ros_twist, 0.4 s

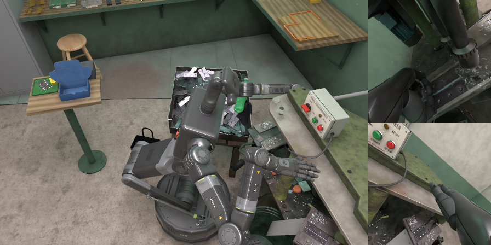R 460 -199 987, 33 5 -94, 93 17 34, 29, tips 56 104 74, 27 143 97, 5 153 102, -17 142 102, -40 122 85. L 592 409 673, 3 -4 -100, -62 78 -5, 0, tips 18 -36 106, 21 -53 108, 6 -45 63, -10 -43 56, -22 -42 51. Base. Camera 196 -897 2017, -17 65 -74, 97 23 -2

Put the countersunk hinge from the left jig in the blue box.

right_twist: {linear: {x: 0.000, y: 0.000, z: 0.000}, angular: {x: 0.00, y: 0.00, z: 0.00}}
right_gripper: {position: 0.030}
right_thumb: {thumb_x: 0.000, thumb_y: 0.000, thumb_z: 0.000}
right_index: {index_x: 0.000, index_y: 0.000, index_z: 0.000}
right_middle: {middle_x: 0.000, middle_y: 0.000, middle_z: 0.000}
right_ring: {ring_x: 0.000, ring_y: 0.000, ring_z: 0.000}
right_little: {little_x: 0.000, little_y: 0.000, little_z: 0.000}
left_twist: {linear: {x: 0.059, y: 0.047, z: 0.000}, angular: {x: 0.00, y: 0.00, z: 0.00}}
left_gripper: {position: 0.000}
left_thumb: {thumb_x: 0.000, thumb_y: 0.000, thumb_z: 0.000}
left_index: {index_x: 0.000, index_y: 0.000, index_z: 0.000}
left_middle: {middle_x: 0.000, middle_y: 0.000, middle_z: 0.000}
left_ring: {ring_x: 0.000, ring_y: 0.000, ring_z: 0.000}
left_little: {little_x: 0.000, little_y: 0.000, little_z: 0.000}
cmd_vel: {linear: {x: 0.000, y: 0.000}, angular: {z: 0.000}}
